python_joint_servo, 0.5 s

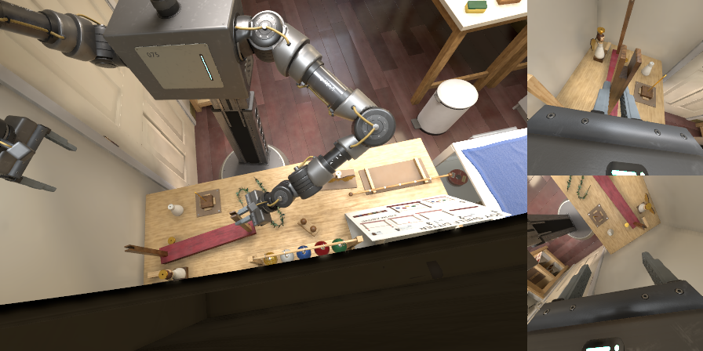R joints 149 13 -129 90 -72 57 -108, 500 -180 655, 0 0 -100, 99 -12 0, 92. L joints 65 54 -98 109 -11 1 -118, 515 148 257, 33 -80 -51, -93 -38 0, 19. Torso joints 921. Base. Camera 682 372 1104, -36 -16 -92, -9 99 -14
right.servo_j([2.609, 0.225, -2.259, 1.562, -1.251, 1.003, -1.889])
right.gripper.move(0.092)
left.servo_j([1.136, 0.939, -1.713, 1.907, -0.194, 0.023, -2.053])
left.gripper.move(0.019)
torso.move(0.921)
base.move(0.000, 0.000, 0.000)

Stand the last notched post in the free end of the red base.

right.servo_j([2.610, 0.224, -2.260, 1.561, -1.252, 1.004, -1.890])
left.servo_j([1.148, 0.935, -1.748, 1.945, -0.167, -0.018, -2.048])
left.gripper.move(0.000)
